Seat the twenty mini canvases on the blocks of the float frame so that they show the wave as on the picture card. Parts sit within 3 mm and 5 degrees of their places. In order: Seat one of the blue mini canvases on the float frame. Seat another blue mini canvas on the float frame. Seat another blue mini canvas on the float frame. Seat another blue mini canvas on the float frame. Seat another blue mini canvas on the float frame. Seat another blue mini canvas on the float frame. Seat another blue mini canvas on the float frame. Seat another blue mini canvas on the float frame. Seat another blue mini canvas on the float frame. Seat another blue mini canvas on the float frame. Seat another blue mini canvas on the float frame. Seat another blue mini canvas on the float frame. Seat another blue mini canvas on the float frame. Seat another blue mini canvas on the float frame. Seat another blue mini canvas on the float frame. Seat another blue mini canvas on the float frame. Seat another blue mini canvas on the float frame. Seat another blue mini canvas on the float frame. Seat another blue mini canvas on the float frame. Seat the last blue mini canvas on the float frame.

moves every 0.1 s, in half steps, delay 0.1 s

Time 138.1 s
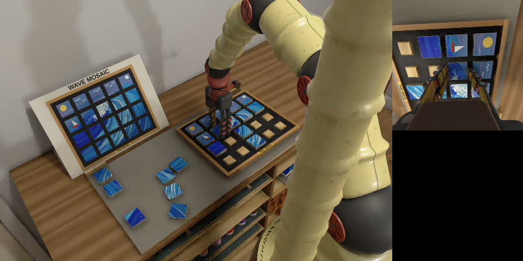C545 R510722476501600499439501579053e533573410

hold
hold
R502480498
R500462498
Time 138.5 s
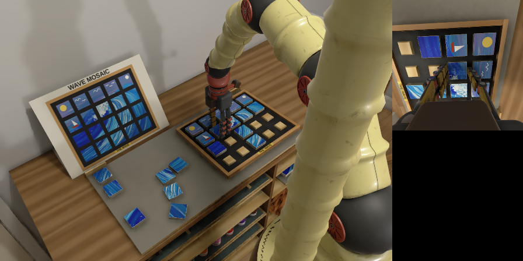C545 R510721476501600499439501579053e533573410

R497454494
R492462483500500500506
R477468462
R457472442
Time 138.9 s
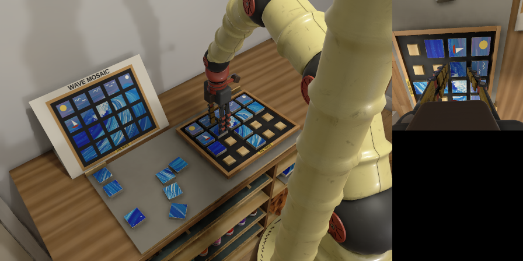C545 R509714474501600500439501579053e533568407

R439480418
R429486403500498500500
R423492396
R421494396
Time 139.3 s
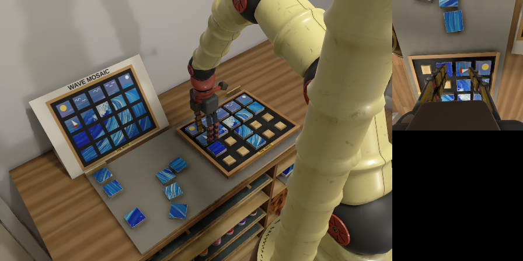C545 R496710458501600500438500579059e527561398

R423498394498498502500
R423496396
R423498394
R421498394
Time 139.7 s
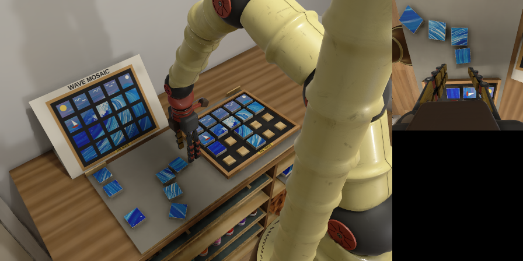C545 R480710437501600500438500578059e518557387

R421498394
R423496394498498502500
R421496394
R421498394
